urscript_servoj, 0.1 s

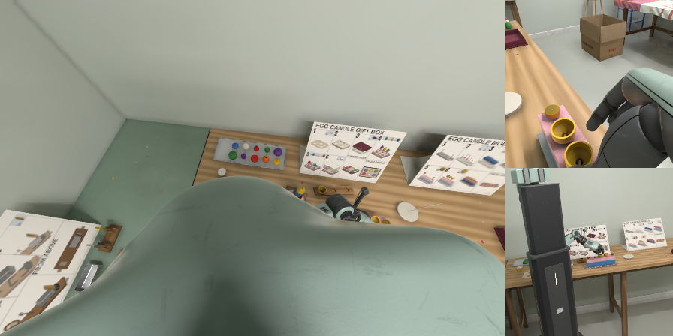R joints 78 -4 114 -33 -72 93, 89 -518 933, 21 -55 -81, -93 -36 0, 33, tips 19 20 149, 19 90 150, 9 53 79, -13 50 71. Torso joints 725. Base. Camera 90 -15 1684, 43 -10 -90, -23 -97 0
servoj([1.3626, -0.0756, 1.9848, -0.5801, -1.2588, 1.6232])
rq_move(182)
set_thumb([0.019, 0.020, 0.149])
set_index([0.019, 0.090, 0.150])
set_middle([0.009, 0.053, 0.079])
set_ring([-0.013, 0.050, 0.071])
set_torso([0.725])
set_base([0.000, 0.000, 0.0000])

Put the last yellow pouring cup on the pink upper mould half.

servoj([1.3686, -0.1041, 2.0465, -0.5713, -1.2844, 1.5991])
rq_move(172)
set_thumb([0.019, 0.018, 0.149])
set_index([0.019, 0.095, 0.150])
set_middle([0.008, 0.053, 0.086])
set_ring([-0.013, 0.048, 0.078])
set_base([0.000, 0.000, 0.0002])
